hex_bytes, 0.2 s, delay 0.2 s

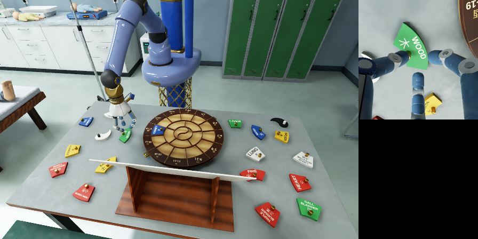R -277 593 649, 0 100 1, 55 1 -84, 30, tips 0 -23 147, 20 12 147, -20 11 146. Base. Camera 659, -2 65 76, 100 3 0

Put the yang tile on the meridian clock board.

60B6C985F80781174DC95800800800800800800800800800800800800
